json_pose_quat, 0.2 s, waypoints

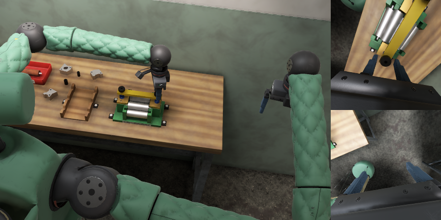R 510 -715 385, 0 0 -100, 0 -100 0, 110. L 697 -253 145, 0 0 -100, 92 40 0, 46. Base. Camera -305 -482 1228, 64 12 -76, 25 -97 6
{"right": {"position": [0.510, -0.715, 0.385], "rotation": [0.000, -1.000, 0.000, 0.001], "gripper": 0.110}, "left": {"position": [0.697, -0.253, 0.145], "rotation": [0.001, -0.550, -0.835, -0.001], "gripper": 0.046}, "base": [0.000, 0.000, 0.000]}

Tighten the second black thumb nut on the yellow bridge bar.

{"right": {"rotation": [0.000, -1.000, 0.000, 0.002]}, "left": {"position": [0.692, -0.249, 0.167], "gripper": 0.086}}
